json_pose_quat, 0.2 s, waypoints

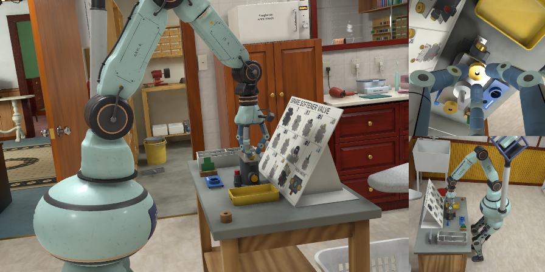R 396 117 129, -1 0 -100, -100 -3 1, 25, tips 0 -20 147, 18 11 147, -18 10 147. Base. Camera 100 -1171 449, 11 97 -19, 99 -13 -9
{"arm": {"position": [0.396, 0.117, 0.129], "rotation": [0.001, 0.716, -0.698, -0.003], "gripper": 0.025, "thumb": [0.000, -0.020, 0.147], "index": [0.018, 0.011, 0.147], "middle": [-0.018, 0.010, 0.147]}, "base": [0.000, 0.000, 0.000]}

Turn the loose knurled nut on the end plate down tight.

{"arm": {"position": [0.396, 0.117, 0.122], "rotation": [0.001, 0.752, -0.660, -0.003], "gripper": 0.026, "thumb": [0.000, -0.021, 0.147], "index": [0.019, 0.011, 0.147]}}
